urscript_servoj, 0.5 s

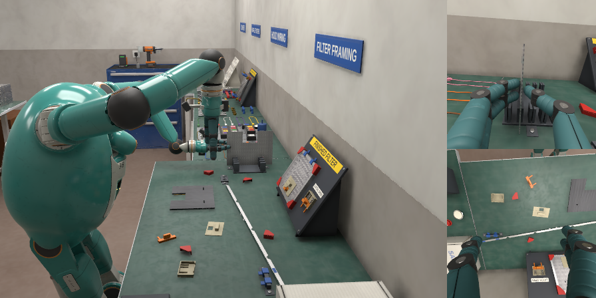R joints 104 72 -66 100 -72 103 144, 449 -236 322, 0 0 -100, 0 100 0, 126, tips 0 -75 146, 12 74 147, -12 74 147. L joints 55 85 -97 98 117 60 70, 541 475 100, 100 0 -2, 0 -100 1, 6, tips 0 12 145, 12 -11 146, -12 -11 146. Torso joints 473. Base. Camera 410 -1377 676, 6 95 -30, 100 -6 0
servoj([1.8137, 1.2569, -1.1470, 1.7507, -1.2511, 1.7961, 2.5211]) # right
rq_move(0) # right
set_thumb([0.000, -0.075, 0.146]) # right
set_index([0.012, 0.074, 0.147]) # right
set_middle([-0.012, 0.074, 0.147]) # right
servoj([0.9540, 1.4794, -1.6857, 1.7108, 2.0365, 1.0442, 1.2175]) # left
rq_move(243) # left
set_thumb([0.000, 0.012, 0.145]) # left
set_index([0.012, -0.011, 0.146]) # left
set_middle([-0.012, -0.011, 0.146]) # left
set_torso([0.473])
set_base([0.000, 0.000, 0.0000])

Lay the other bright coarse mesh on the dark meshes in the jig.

rq_move(255) # left
set_thumb([0.000, -0.001, 0.142]) # left
set_index([0.012, -0.001, 0.144]) # left
set_middle([-0.012, -0.002, 0.144]) # left
set_base([0.000, 0.000, -0.0001])
